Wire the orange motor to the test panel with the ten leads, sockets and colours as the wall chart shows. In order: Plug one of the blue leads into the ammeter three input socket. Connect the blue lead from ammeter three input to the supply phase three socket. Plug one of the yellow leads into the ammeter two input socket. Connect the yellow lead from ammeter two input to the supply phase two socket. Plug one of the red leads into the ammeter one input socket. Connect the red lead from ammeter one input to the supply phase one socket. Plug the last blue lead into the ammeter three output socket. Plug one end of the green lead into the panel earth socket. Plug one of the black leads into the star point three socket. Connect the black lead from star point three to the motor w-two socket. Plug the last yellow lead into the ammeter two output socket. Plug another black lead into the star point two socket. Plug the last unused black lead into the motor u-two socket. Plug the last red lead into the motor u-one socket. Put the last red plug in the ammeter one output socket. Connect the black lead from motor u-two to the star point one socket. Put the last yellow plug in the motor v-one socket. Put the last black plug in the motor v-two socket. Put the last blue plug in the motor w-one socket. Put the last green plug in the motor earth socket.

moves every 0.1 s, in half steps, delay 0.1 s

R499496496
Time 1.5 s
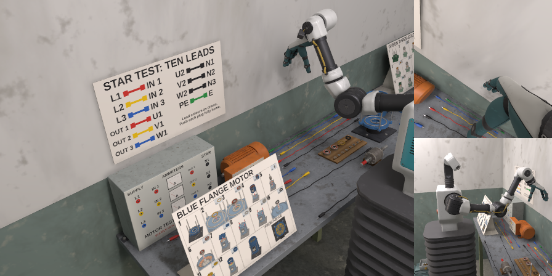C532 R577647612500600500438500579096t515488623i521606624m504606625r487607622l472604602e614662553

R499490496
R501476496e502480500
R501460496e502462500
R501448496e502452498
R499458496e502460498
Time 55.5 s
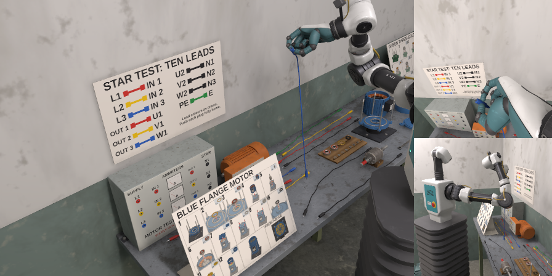C532 R557607539429566474453484587000t519535606i522554608m507545563r489544556l478542550e630639572

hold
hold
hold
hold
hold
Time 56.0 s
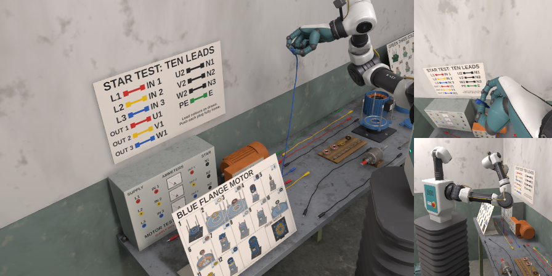C532 R557607539429566474453484587000t519535606i522554608m507545563r489544556l478542550e630639572

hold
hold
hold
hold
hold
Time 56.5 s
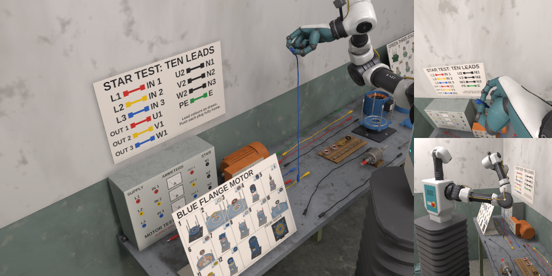C532 R557607539429566474453484587000t519535606i522554608m507545563r489544556l478542550e630639572

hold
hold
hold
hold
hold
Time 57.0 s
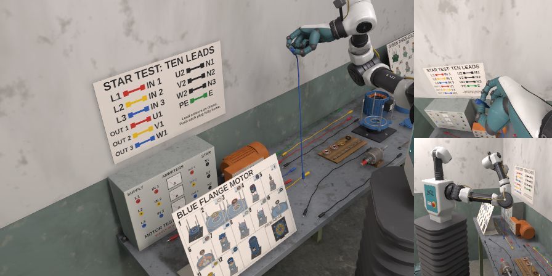C532 R557607539429566474453484587000t519535606i522554608m507545563r489544556l478542550e630639572

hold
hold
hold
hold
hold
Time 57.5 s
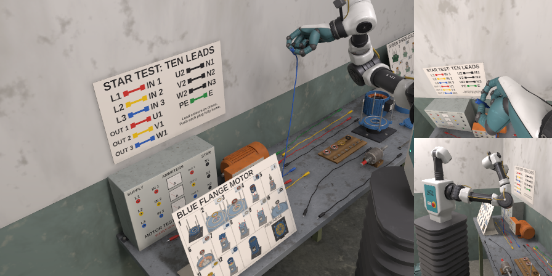C532 R557607539429566474453484587000t519535606i522554608m507545563r489544556l478542550e630639572

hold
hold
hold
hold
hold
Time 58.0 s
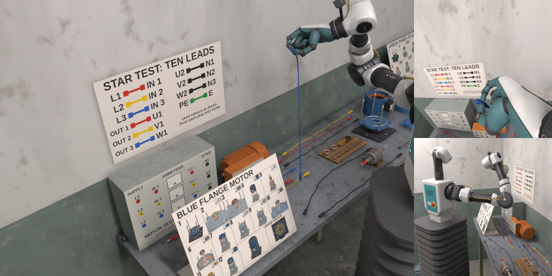C532 R557607539429566474453484587000t519535606i522554608m507545563r489544556l478542550e630639572

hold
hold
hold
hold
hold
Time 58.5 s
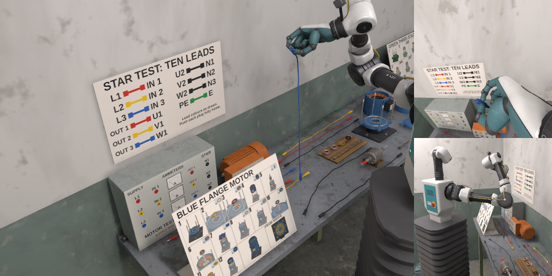C532 R557607539429566474453484587000t519535606i522554608m507545563r489544556l478542550e630639572

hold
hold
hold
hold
R497496493500498500500
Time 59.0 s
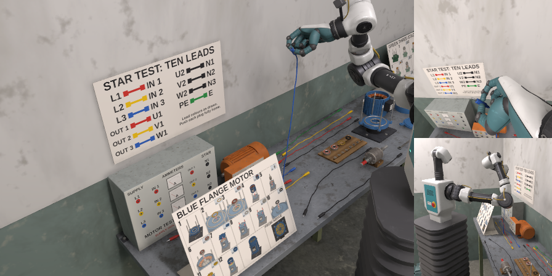C532 R557607539429566474453484587000t519535606i522554608m507545563r489544556l478542550e630639572

R498498487498498500500
R498500479494496499500
R496502471488492498500
R493508464484490499500
R488512457482490498500
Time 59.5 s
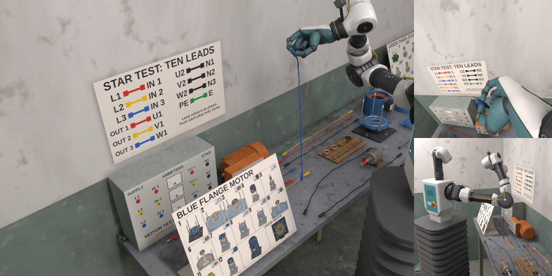C532 R557607536430565469450488586000t519535606i522554608m507545563r489544556l478542550e628640572

R481520451478488496500
R468528446473486494500
R451540451469488492500
R437548457467492489500
R426556462466496487500
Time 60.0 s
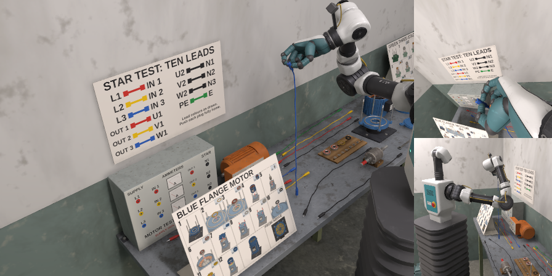C532 R550614524437558448441508581000t519535606i522554608m507545563r489544556l478542550e618648568

R419562469466498487500
R413566476468500485500
R412568480469504481500t502511494i499489493
R416572483470508479500t503513492i500487491
R422576484471510480500t503515491i501486490
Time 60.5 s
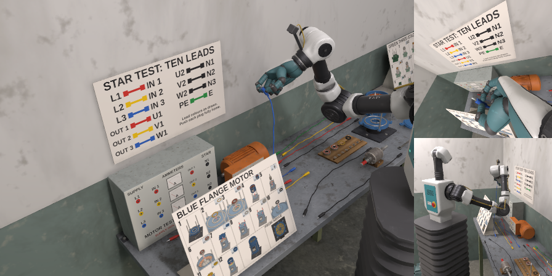C532 R529631516445548431444539573000t520535606i522554608m507545563r489544556l478542550e602667553

R431582488474514478500t503517490i502485489
R439588489474516476500t502519489i504484489
R449594492476518477500t502520488i504483488
R458600494477520475500
R468604496479520475500
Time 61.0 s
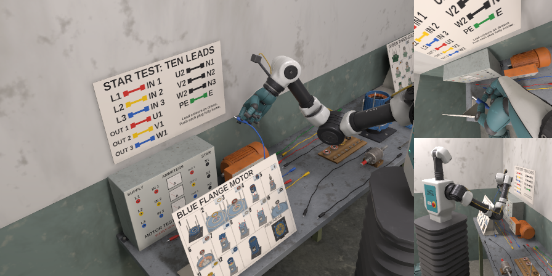C532 R511654513446541427463566565000t521535606i519554608m507545563r489544556l478542550e596680538

R475604495481520476500
R479604494482522476500t502518489i504484489
R481604494482522476500t501516490i503486490
R483608494484522476500t501514492i503488492m500500499
R485606495487522475500t500509495i502492495r500500499l500501500
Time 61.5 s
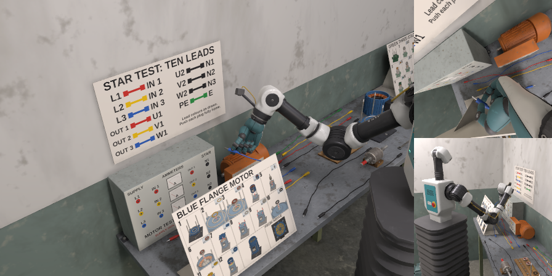C532 R503682513441540430491583555000t521535606i519554608m507545563r489544556l478542550e598689529

R487602493488522477500i502491494
R489592494490522480500t500512493i502489493
R491582494491520482500t501514492i502487491r500500501
R493574494493516482500t501516490i502485489m500500501l500499500
R495562495495514485500
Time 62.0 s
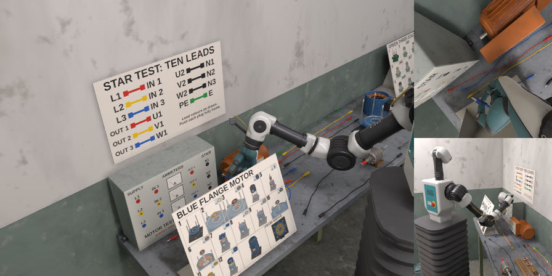C532 R500709512437545437518588545000t520535606i520554608m507545562r490543555l478543550e599694521

R495552495496512489500t501513493i502488492r500500499
R497540495496510491500t501510495i502490494m500500499l501500500
R499530496497508493500t500508495i501492494m500500499
R499518496499506496500i502492495
R501510496
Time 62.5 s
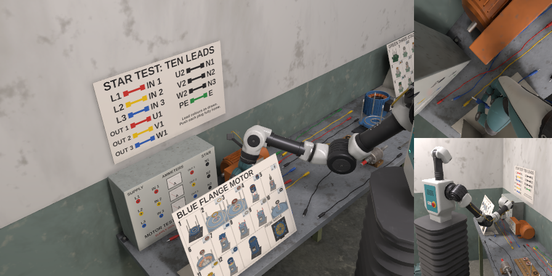C532 R498723512436549441531587538000t520535606i519554608m507545562r490543555l478542550e598695518

R500502498500502498500
hold
R500496498500500500500
hold
hold
hold
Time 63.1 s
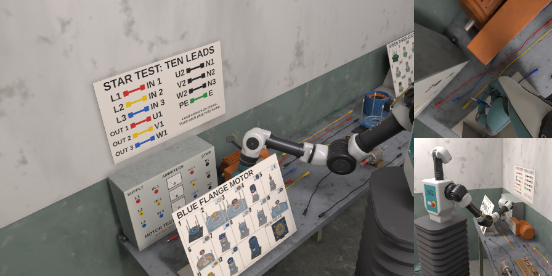C532 R498725512435549442533587538000t519535606i520554608m507545562r490543555l478542550e598695518

hold
R504496499
hold
R504498499
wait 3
R502496498
R502496500 B500500501
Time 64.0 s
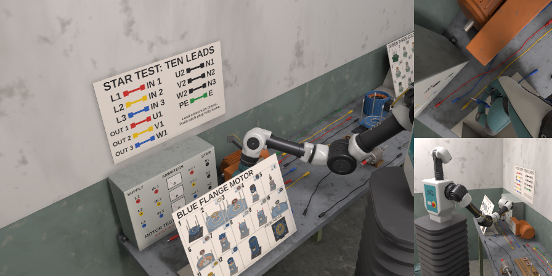C532 R498725512435549442533587538000t519535606i520554608m507545562r490543555l478542550e598695518

B499500502
R502496502500502500500 B499499503
R503496505 B499499504
R504496509500502500500 B499499505
R502496509500502500500 B498499506
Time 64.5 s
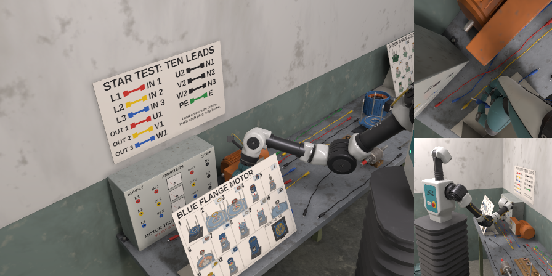C532 R498725512436549442533587538000t519535606i520554608m507545562r490543555l478542550e598695518

R502496509 B498499507
R504496511500504500500 B497499508
R505496513 B497499509
R505496513500504500500 B497498510
R505498517502504500500 B497498511
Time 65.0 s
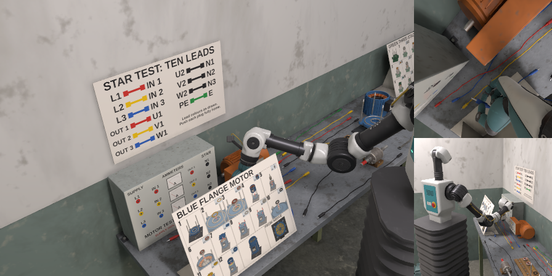C532 R498724512436549441533587537000t519535606i520554608m507545562r490543555l478542550e599695520

R504498519502506500500 B496498511
R506498520500506500500 B496498512
R508496520500506500500 B496498513
R508496522500506500500 B496498514
R505496526500506500500 B495497515
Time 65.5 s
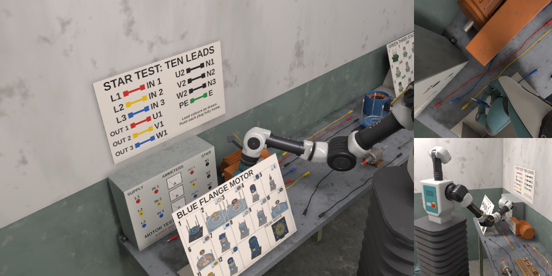C532 R499725512435550442533587538000t519535606i520554608m507545562r490543555l478542550e599694521

R505498526500506500500 B495497516
R507496528500506500500t500508496i501491494m500500501 B495497517
R508496528500508500500 B495497518
R508496528500508500500 B494497518
R508498530500508500500 B494497519
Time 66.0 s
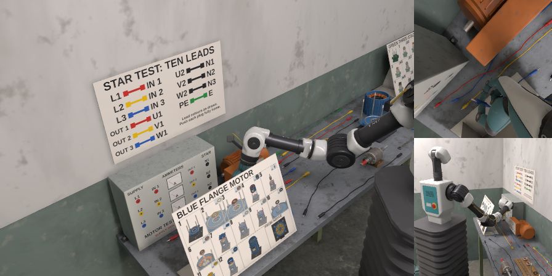C532 R498725512436550442533587537000t519535606i523554608m507545563r490543555l478542550e599694525

R508496532502508502500 B494497519
R508496532500508500500 B494497520
R509496535500508500500 B494496521
R509496537500510500500 B494496522
R508498538500510500500 B493496522
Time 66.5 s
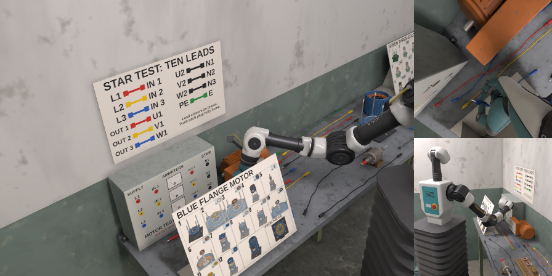C532 R499725512436550442533587538000t518535606i523554608m507545563r490543555l478542550e599693528

R509496537500510500500 B493496522
R511496537502508500500 B493496522
R511496537502510500500 B493496523
R508496538500510500500 B493496524
R508496538500510502500t502509495 B493496524
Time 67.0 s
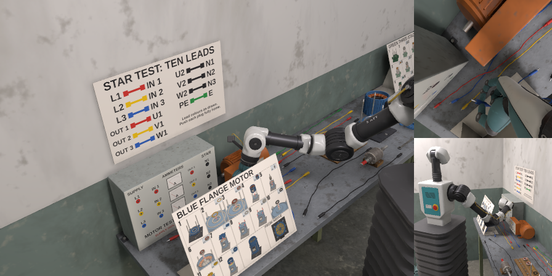C532 R499725512435550442533586538000t518535606i523554608m507545563r490543555l478542550e600692532

R510496543500510500500 B492496524
R512496541500510500500 B492496524
R512496541500510500500 B492496525
R510498541500510500500 B492496526
R510496543500510500500 B493496525
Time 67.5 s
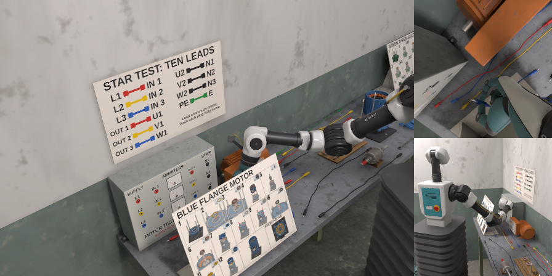C532 R499725512436550442533587538000t519535606i523554608m507545563r490543555l478542550e600690537

R510496543500510500500 B493495525
R510496543500510500500 B492495525
R509498545500512500500 B492496526
R512496543500512502500 B492496526
R512496539502510502500 B492496525
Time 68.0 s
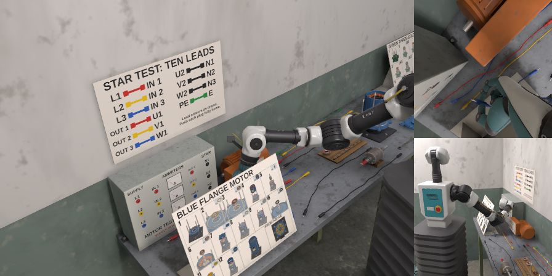C532 R499725512435550442533587537000t519535606i523554608m507545563r490543555l478542550e599688542

R512496543500510500500 B492495525
R511496545500510500500 B493496525
R510496543500510500500t503510495i498491493 B493496525
R510496541500510500500 B492496525
R510496541500510500500 B492495525
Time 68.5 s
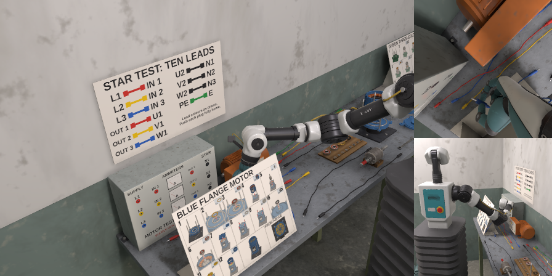C532 R499725512435549442533587538000t519535606i520554608m507545563r490543555l478542550e598685548

R510496541500510500500i502493496 B493496524
R510498541500510500500 B493496524
R508498538500510500500 B492496524
R510496539500510500500t501509496i500491495 B492496524
R510496539500510500500 B493496523
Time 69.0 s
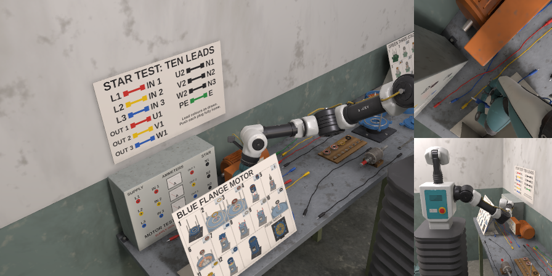C532 R499725512435549442533587537000t520535606i521554608m507545563r490543555l478542550e597681553

R510496539502510500500 B493496522
R509498537500508500500 B494496521
R507496536500508500500 B494496522
R507496534500508500500 B494497521
R508498532500508500500 B493497520
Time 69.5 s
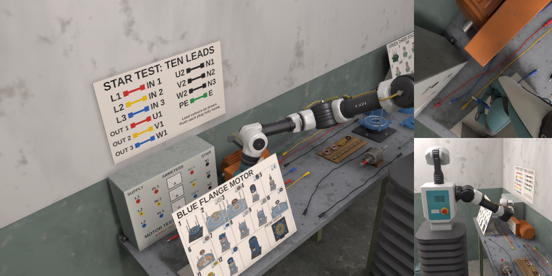C532 R499725512436549442533587537000t520535607i519554608m507545563r490543555l478542550e595676559

R510496533500508500500 B494497520
R510496533500508500500 B494497519
R508496530500508500500 B494497518
R506498530500508500500 B494497518
R507496528500506500500 B495497517
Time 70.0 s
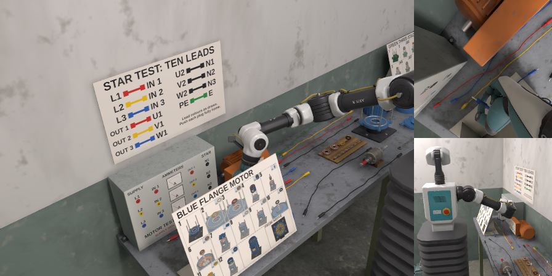C532 R499725512435549442533587537000t520535607i519554608m507545563r490543555l478542550e592670563

R507496526500506500500t500509495 B495497516
R507496524502506500500 B496497515
R505498524500506500500 B496497515
R505498524500506500500 B496498514
R506498522500506500500 B496498512
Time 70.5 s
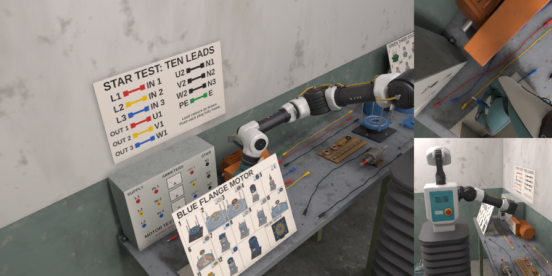C532 R499725512436549442533587537000t520535606i519554608m507545563r490543555l478542550e589663566

R507496518 B496498511
R505496517500504500500 B496498511
R505496515500504500500 B497498510
R503496513500504500500 B497499509
R504498511 B498499508
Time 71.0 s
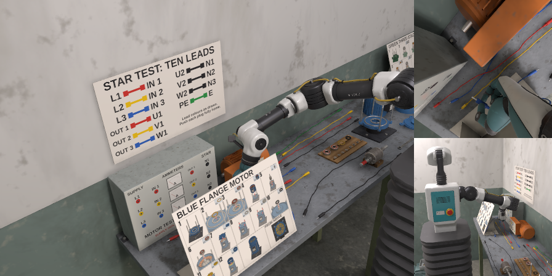C532 R499725512435549442533587537000t520535606i519554608m507545563r490543555l478542550e587657568

R504496511502504500500 B498499507
R504496509 B498499506
R503498507500502500500t499509495 B498499505
R503496507 B499499504
R503498505 B499499504
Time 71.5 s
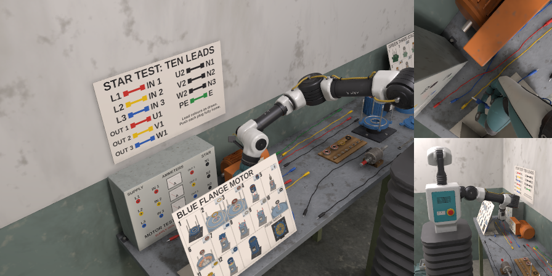C532 R499725512435549442533587537000t519535606i519554608m507545563r490543555l478542550e585653569

hold
R502496498500502500500
hold
hold
hold
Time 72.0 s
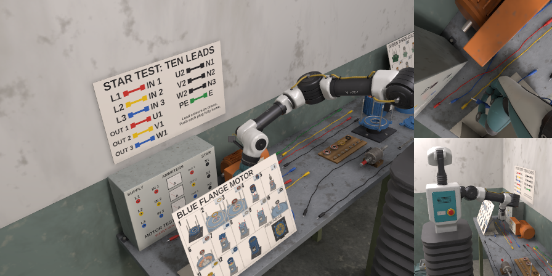C532 R499725512435549442533587537000t519535606i519554608m507545563r490543555l478542550e584651569

hold
R504494501505502495500
R509488506511504488500
R514480511516508483500
R519474516521510478500
R523472519525512477500t500509495i502490493
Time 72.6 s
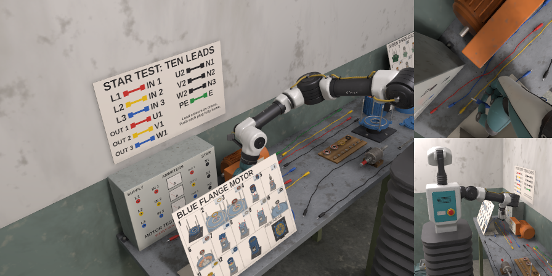C532 R501723514438558447540581542000t519535606i519554608m507545563r490543555l478542550e583651568

R526470522525514477500t500510494
R530470524527516479500t500512493i502488491
R533472529528516481500t501515492i502486490
R536478534529516486500t501516490i502484488
R535484538529516488500t501518489i503483487
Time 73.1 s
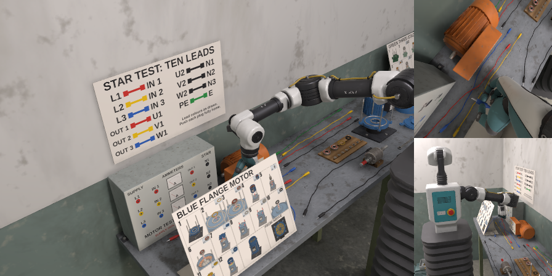C532 R508717521446579470560561552000t518535606i520554608m507545563r490543555l478542550e580652565

R531488537528514492500t502519488i504482486
R525492536526512493500
R519494526519510496500t502518489i504483487
R513496515513506497500t501514491i503486490
Rt500510494i502490493m500500499
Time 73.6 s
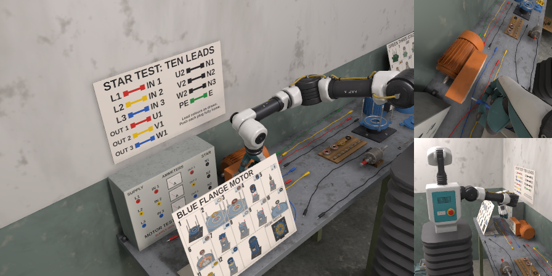C532 R515715531450587495570544556000t518535606i519554608m507545563r490543555l478542550e580652565

R502498500t500508495i502491494
R502498500500502500500
hold
hold
hold
